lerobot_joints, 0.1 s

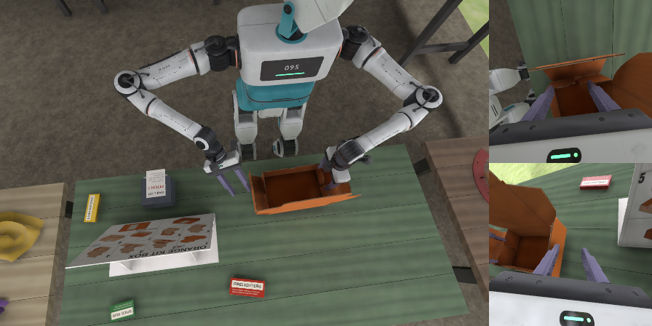R joints 86 75 -100 128 -116 42 -113, 472 -208 117, 52 39 -76, 5 -90 -42, 56. L joints 89 36 -94 102 -92 85 -22, 450 139 88, 0 0 -100, 100 3 0, 84. Torso joints 354. Base. Camera 713 -232 1053, -35 5 -94, 11 99 1
{"right_j1.pos": 86.2, "right_j2.pos": 74.9, "right_j3.pos": -99.9, "right_j4.pos": 128.2, "right_j5.pos": -116.4, "right_j6.pos": 42.1, "right_j7.pos": -112.8, "right_grip.pos": 44, "left_j1.pos": 88.6, "left_j2.pos": 35.7, "left_j3.pos": -94.1, "left_j4.pos": 102.3, "left_j5.pos": -92.3, "left_j6.pos": 85.2, "left_j7.pos": -21.8, "left_grip.pos": 66, "t1.pos": 354.5, "forward.pos": 0.0, "left.pos": 0.0, "turn_left.pos": 0.0}

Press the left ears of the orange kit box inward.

{"right_j1.pos": 86.4, "right_j2.pos": 74.7, "right_j3.pos": -99.9, "right_j4.pos": 128.0, "right_j5.pos": -116.0, "right_j6.pos": 42.3, "right_j7.pos": -113.0, "right_grip.pos": 44, "left_j1.pos": 88.1, "left_j2.pos": 35.7, "left_j3.pos": -94.5, "left_j4.pos": 101.9, "left_j5.pos": -92.8, "left_j6.pos": 84.6, "left_j7.pos": -21.9, "left_grip.pos": 66, "t1.pos": 353.9, "forward.pos": 0.0, "left.pos": 0.0, "turn_left.pos": 0.0}
